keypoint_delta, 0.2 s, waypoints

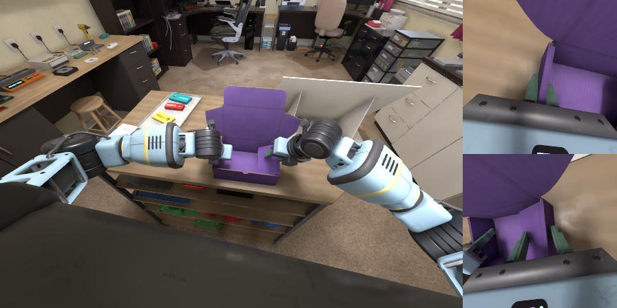R 154 439 344, -27 86 43, 95 31 -4, 45. L -46 481 386, 8 85 52, 99 0 -14, 9. Base. Head 12 51. Camera 503, 0 78 63, 100 0 0

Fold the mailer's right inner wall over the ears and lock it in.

R473520497564513525552483515 L499507498498496507507496506 B500500500
